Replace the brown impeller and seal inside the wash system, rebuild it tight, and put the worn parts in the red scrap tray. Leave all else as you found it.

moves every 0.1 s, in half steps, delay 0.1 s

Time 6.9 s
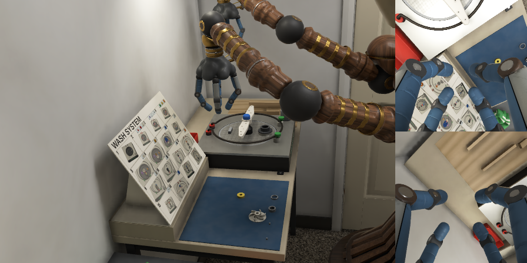C525 R521613730500600499484499401067t500457679i544500678m500544678r456500678e582590659 L505634589500600499599500484044t500532679i531500679m500468679r469500679e559604509

L543498564500602500500e479522548
L543498564500598500500e480520550
L541500563500596500500e492498545
L542502566500598500500e496490546
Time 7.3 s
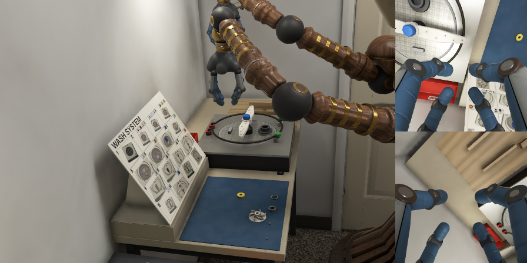C525 R521614730500600500484500401067t500457679i544500678m500544678r456500678e582590659 L513634601499600500566500425044t500532679i531500679m500468679r469500679e555608518

L544502567500600500500e490506552
L542504566500600500500e485518558
L541508563500600500500e486520556
L540514560500598500500e497498544
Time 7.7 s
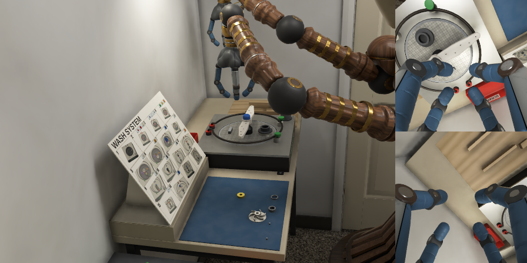C525 R521614730500600500483500401067t500457679i544500678m500544678r456500678e582590659 L523635618499600500487499401044t500532679i531500679m500468679r469500679e553607529

L538518557500592500500e507476533
L530522541500566500500e503488524
L519526524501538498500e494514515
L508520511503516499500e494518508
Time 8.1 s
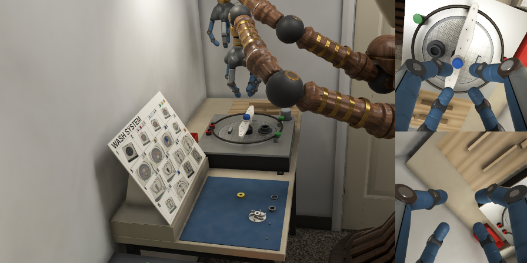C525 R521614730500600500484500401067t500457679i544500678m500544678r456500678e582589658 L530639630499600499429499429044t500532679i531500679m500468679r469500679e554605536

L502506501502504501500
L502498496
hold
hold
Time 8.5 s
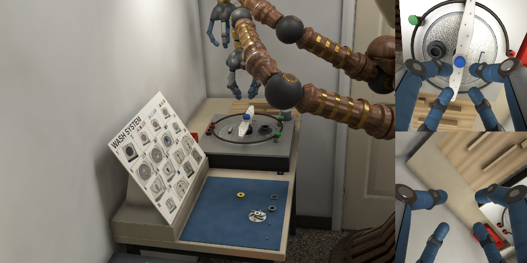C525 R521614730500600500484500401067t500457679i544500678m500544678r456500678e582590659 L531641632500600500424499435044t500532679i531500679m500468679r469500679e553607537

hold
R502498496 L502500496
R501498494 L500500496
hold
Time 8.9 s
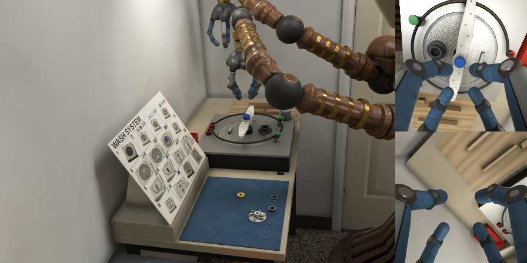C525 R521614730500600500483500401067t500457679i544500678m500544678r456500678e582590659 L531642632500600500424499435044t500532679i531500679m500468679r469500679e553607536

hold
hold
L504514500500542500500
L506530501501586498500e484542505
